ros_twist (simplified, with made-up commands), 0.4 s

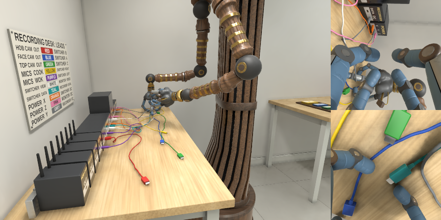R 487 -300 3, -1 0 -100, 99 13 -1, 48, tips 0 -36 163, 146 0 158, 0 32 163, -142 0 161. L 441 3 177, 85 -50 -15, 46 56 69, 35, tips 0 27 179, 27 0 179, 0 -27 179, -27 0 179. Base. Camera 255 1334 436, 7 -97 -25, -100 -6 -3

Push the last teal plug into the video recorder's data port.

right_twist: {linear: {x: 0.003, y: 0.000, z: 0.063}, angular: {x: 0.00, y: 0.00, z: -0.02}}
right_gripper: {position: 0.030}
right_thumb: {thumb_x: 0.000, thumb_y: 0.016, thumb_z: -0.003}
right_index: {index_x: 0.000, index_y: 0.000, index_z: 0.000}
right_middle: {middle_x: 0.000, middle_y: -0.010, middle_z: 0.000}
right_ring: {ring_x: 0.000, ring_y: 0.000, ring_z: 0.000}
left_twist: {linear: {x: 0.000, y: 0.000, z: 0.000}, angular: {x: 0.00, y: 0.00, z: 0.00}}
left_gripper: {position: 0.035}
left_thumb: {thumb_x: 0.000, thumb_y: 0.000, thumb_z: 0.000}
left_index: {index_x: 0.000, index_y: 0.000, index_z: 0.000}
left_middle: {middle_x: 0.000, middle_y: 0.000, middle_z: 0.000}
left_ring: {ring_x: 0.000, ring_y: 0.000, ring_z: 0.000}
cmd_vel: {linear: {x: 0.000, y: 0.000}, angular: {z: 0.000}}
